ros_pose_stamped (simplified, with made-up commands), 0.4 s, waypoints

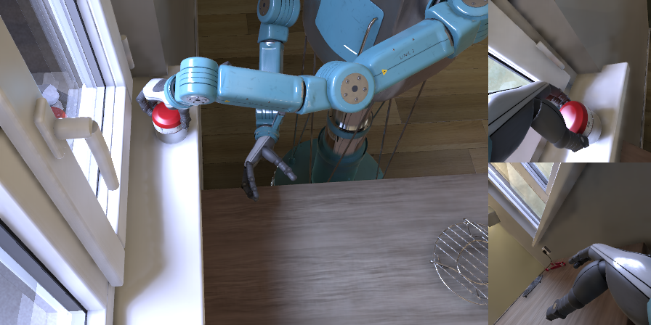R 431 177 966, 5 99 -9, 100 -5 0, 93, tips 15 -7 124, 21 101 125, 4 101 125. L 614 27 1226, 0 0 -100, -45 89 0, 63, tips 15 -5 124, 21 -84 125, 4 -83 125. Camera 830 672 2154, -27 -43 -86, -85 53 0
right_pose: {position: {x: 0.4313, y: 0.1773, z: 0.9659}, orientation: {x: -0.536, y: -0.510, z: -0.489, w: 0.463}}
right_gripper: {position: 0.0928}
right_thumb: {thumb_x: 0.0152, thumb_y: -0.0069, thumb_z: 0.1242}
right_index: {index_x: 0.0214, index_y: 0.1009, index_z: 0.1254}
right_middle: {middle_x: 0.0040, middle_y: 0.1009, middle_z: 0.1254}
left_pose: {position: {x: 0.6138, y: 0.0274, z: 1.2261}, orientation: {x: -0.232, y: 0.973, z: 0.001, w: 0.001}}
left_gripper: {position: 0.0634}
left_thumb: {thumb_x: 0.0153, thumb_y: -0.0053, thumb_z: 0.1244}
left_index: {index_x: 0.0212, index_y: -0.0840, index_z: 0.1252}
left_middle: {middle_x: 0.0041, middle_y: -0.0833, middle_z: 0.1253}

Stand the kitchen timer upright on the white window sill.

right_pose: {position: {x: 0.4314, y: 0.1771, z: 0.9659}, orientation: {x: -0.536, y: -0.509, z: -0.489, w: 0.463}}
right_gripper: {position: 0.0932}
right_thumb: {thumb_x: 0.0145, thumb_y: -0.0070, thumb_z: 0.1242}
right_index: {index_x: 0.0213, index_y: 0.1008, index_z: 0.1254}
right_middle: {middle_x: 0.0041, middle_y: 0.1012, middle_z: 0.1254}
left_pose: {position: {x: 0.6131, y: 0.0281, z: 1.2305}, orientation: {x: -0.232, y: 0.973, z: 0.002, w: 0.001}}
left_gripper: {position: 0.0635}
left_thumb: {thumb_x: 0.0154, thumb_y: -0.0042, thumb_z: 0.1244}
left_index: {index_x: 0.0212, index_y: -0.0853, index_z: 0.1252}
left_middle: {middle_x: 0.0042, middle_y: -0.0845, middle_z: 0.1255}
